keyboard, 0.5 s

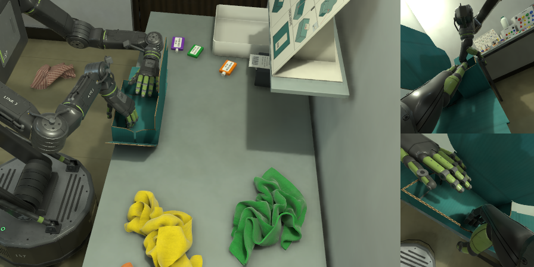R -229 1206 1167, -26 97 3, 96 26 -8, 46, tips 15 12 125, 21 71 125, 4 76 124, -13 80 122, -27 84 109. L -169 1223 1305, -16 82 -55, -5 56 83, 29, tips 56 -105 73, 27 -143 97, 4 -153 102, -18 -145 97, -42 -125 78. Base. Camera 2028, 3 74 68, 100 -4 0

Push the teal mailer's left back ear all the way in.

R> a6 r53 s2 q1 z44 thumb 0 -12 0 index 0 14 0 middle 0 13 -1 ring 0 14 -1 little 0 11 -4 L> d1 f1 z4 thumb 0 2 2 little 1 1 3
